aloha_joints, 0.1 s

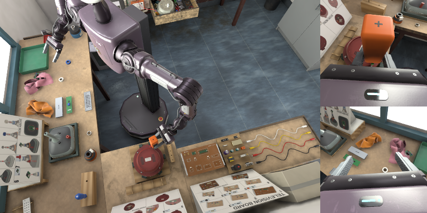R joints 17 124 -89 132 37 -3 -98, 345 -441 304, 82 7 -57, 9 -100 0, 110. L joints 24 103 -124 106 63 16 -106, 220 479 196, 81 -20 -56, -25 -97 -1, 42. Torso joints 854. Base. Camera 339 710 1255, -26 -33 -91, -73 69 -3
[0.410, 1.799, -2.157, 1.844, 1.093, 0.281, -1.850, 0.38, 0.300, 2.158, -1.551, 2.306, 0.644, -0.054, -1.703, 1.00, 0.854, 0.000, 0.000, 0.000]

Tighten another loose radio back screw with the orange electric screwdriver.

[0.412, 1.787, -2.156, 1.834, 1.079, 0.277, -1.845, 0.29, 0.300, 2.163, -1.547, 2.311, 0.640, -0.056, -1.701, 1.00, 0.853, 0.000, 0.000, 0.000]
